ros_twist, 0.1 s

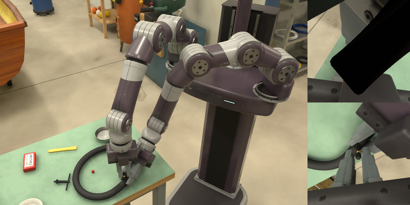R 542 -131 69, 0 0 -100, -70 71 0, 17. L 531 -131 22, 77 -8 -64, -9 -100 1, 23. Base. Camera 1039 325 839, -68 -45 -58, -56 83 0

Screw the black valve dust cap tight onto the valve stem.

right_twist: {linear: {x: 0.000, y: 0.000, z: 0.000}, angular: {x: -0.02, y: -0.02, z: 2.07}}
right_gripper: {position: 0.017}
left_twist: {linear: {x: 0.000, y: 0.000, z: 0.000}, angular: {x: 0.00, y: 0.00, z: 0.00}}
left_gripper: {position: 0.000}
cmd_vel: {linear: {x: 0.000, y: 0.000}, angular: {z: 0.00}}
